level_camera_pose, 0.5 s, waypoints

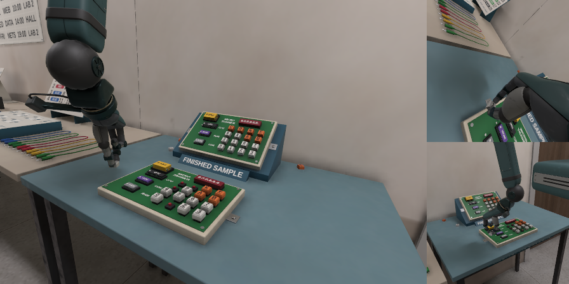R -230 198 474, 6 100 1, -3 -1 100, 4, tips 15 33 124, 16 61 126, 7 43 72. Base. Camera 272, 2 29 96, 100 -5 0
R443549368506600501497499600004t500500500i500500500m500500500 B500500500

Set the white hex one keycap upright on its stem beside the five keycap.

R473550347506600498536500593003t500501500i500499500
